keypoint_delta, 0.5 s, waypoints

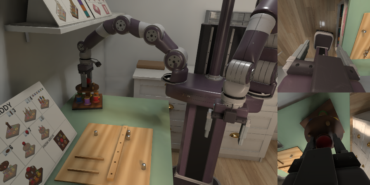R -294 458 1146, 0 100 1, 23 -1 97, 59. L 297 395 558, 0 100 0, -93 0 36, 94. Base. Camera 1377, 2 41 91, 100 -4 0

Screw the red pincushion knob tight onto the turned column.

R499500500581499527422499473 L500500500500500500500500500
